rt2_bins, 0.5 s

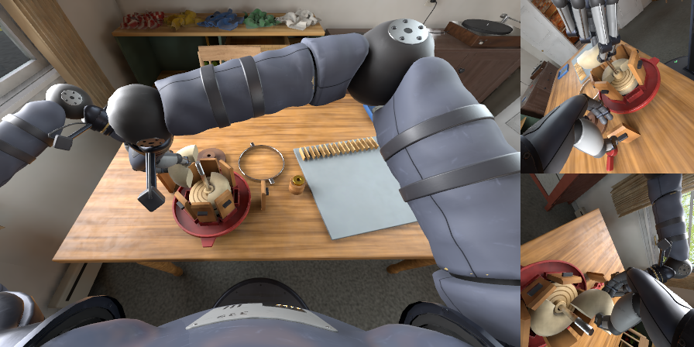R 400 208 228, 50 -21 -84, -2 97 -25, 37, tips 14 17 124, 23 70 126, 6 68 125, -10 43 56, -22 42 51. L 478 318 139, 0 0 -100, -5 100 0, 30, tips 15 -25 124, 24 -69 125, 6 -70 125, -10 -40 66, -21 -39 60. Base. Camera 124 2 569, 60 1 -80, 2 -100 0

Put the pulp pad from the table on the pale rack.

0 128 128 106 127 128 126 195 128 128 128 128 128 128 128 128 128 128 128 128 128 128 128 128 128 128 128 128 128 177 128 128 128 128 128 128 128 128 128 128 128 128 128 128 128 128 128 128
